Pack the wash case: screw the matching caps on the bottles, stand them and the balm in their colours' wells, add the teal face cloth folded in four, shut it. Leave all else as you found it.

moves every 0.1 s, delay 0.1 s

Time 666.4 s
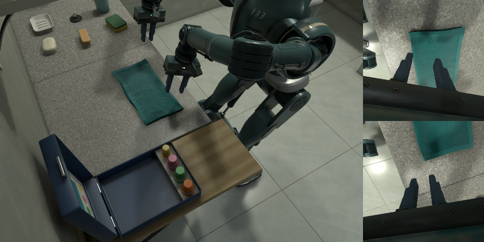C554 R462684490486598484413481455022e491624573 L486692424473595483404472496041e531607374

R499473545500505487500e524509524 L470493518488540493500
R499476541500504488500 L470494517488540493500
R499480533500503491500 L469494517488539493500
R500487522501502494500 L470494517488538494500
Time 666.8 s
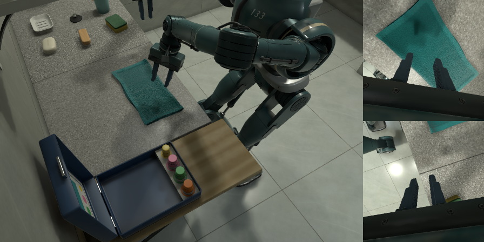C554 R462673508503598483408495460022e500629582 L473689431472594482416486553041e525610382

R499493511501502497500 L475495515490533495500
R499498505 L482496510493524496500
L490498506496514498500
L496499503498506500500
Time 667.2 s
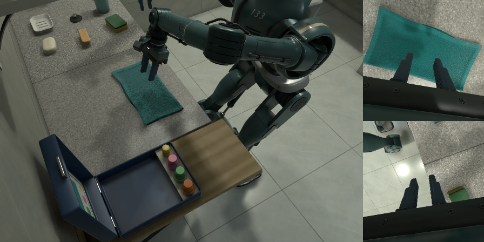C554 R462670512506598483407499462022e501630582 L464688437471594482445500584041e521613388

hold
L500500500500500500500
hold
hold
L499504500500501500500e500498502
